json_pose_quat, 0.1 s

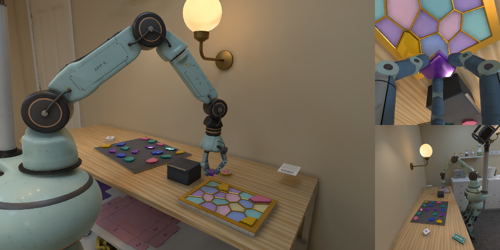R 438 -300 108, 0 1 -100, -46 89 1, 34, tips 0 -22 147, 22 13 146, -24 14 146. Base. Camera -320 -722 493, 79 57 -23, 59 -81 2
{"arm": {"position": [0.438, -0.300, 0.108], "rotation": [0.002, -0.234, 0.972, 0.007], "gripper": 0.034, "thumb": [0.000, -0.022, 0.147], "index": [0.022, 0.013, 0.146], "middle": [-0.024, 0.014, 0.146]}, "base": [0.000, 0.000, 0.000]}

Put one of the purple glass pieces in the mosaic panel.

{"arm": {"position": [0.438, -0.340, 0.086], "rotation": [0.004, -0.314, 0.949, 0.003], "gripper": 0.020, "thumb": [0.000, -0.013, 0.143], "index": [0.012, 0.009, 0.143], "middle": [-0.014, 0.006, 0.142]}}
